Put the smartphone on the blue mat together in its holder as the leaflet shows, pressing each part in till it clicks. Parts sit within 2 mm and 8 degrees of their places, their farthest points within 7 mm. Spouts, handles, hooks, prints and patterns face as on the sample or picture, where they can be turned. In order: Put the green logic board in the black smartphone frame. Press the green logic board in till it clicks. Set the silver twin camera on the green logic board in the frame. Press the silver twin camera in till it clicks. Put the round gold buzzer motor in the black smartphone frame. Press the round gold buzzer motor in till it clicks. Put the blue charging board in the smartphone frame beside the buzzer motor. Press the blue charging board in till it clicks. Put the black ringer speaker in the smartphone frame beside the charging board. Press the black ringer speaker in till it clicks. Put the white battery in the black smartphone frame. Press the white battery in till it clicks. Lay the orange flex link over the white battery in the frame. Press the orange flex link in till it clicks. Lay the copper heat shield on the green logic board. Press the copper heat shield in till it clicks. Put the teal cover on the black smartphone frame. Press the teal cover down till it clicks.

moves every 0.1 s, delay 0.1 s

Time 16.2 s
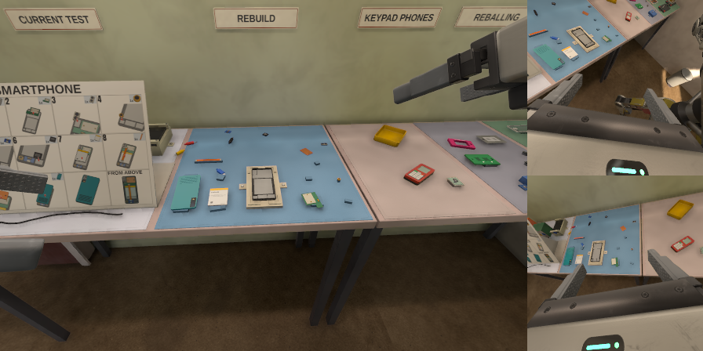C539 R559529331472561574595508529110e621548275 L451540286567560544562487423110e383563230 E480539

hold
R500497500 L500498500
R500491500e500491500 L500491500e500491500
R500483500e500483500 L500483500e500483499
R500477500e500477500 L500477500e500477501
R500475500e500475501 L500475500e500476503
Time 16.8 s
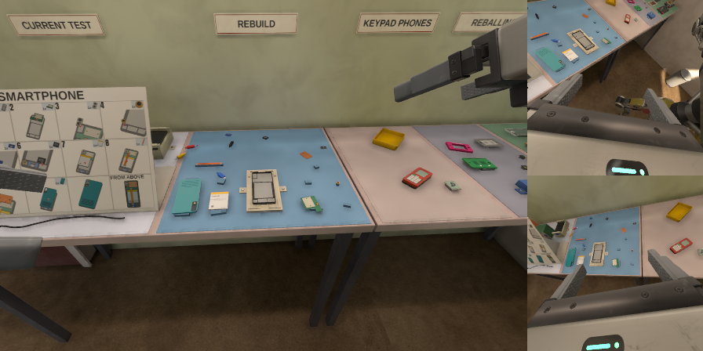C539 R559529331473561574595508529110e621549276 L451539286567560544562487423110e382564231 E480539

R500475500e500476501 L500475500e500476502
R500477500e500477500 L500477500e500477500
R500478500e500478500 L500478500e500478500
R500481500e500481499 L500481500e500480499
R500487500e499487498 L500487500e501485495
